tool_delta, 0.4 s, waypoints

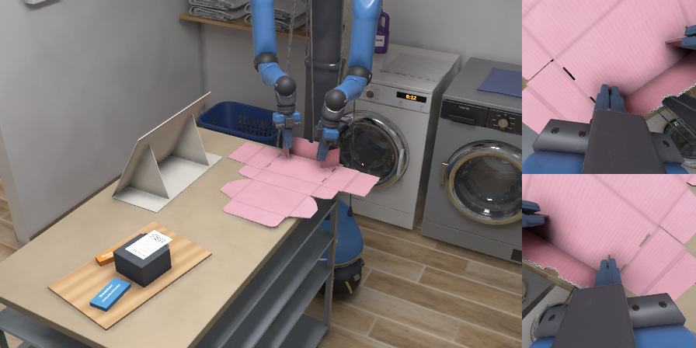R 92 1099 2008, 4 98 -18, -97 0 -22, 2. L 212 1107 1932, -19 98 -4, -20 0 98, 6. Base. Camera 1169, 0 52 85, 100 1 0

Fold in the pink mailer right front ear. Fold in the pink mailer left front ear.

R493471504510502447498 L494527497489501551494 B500500500
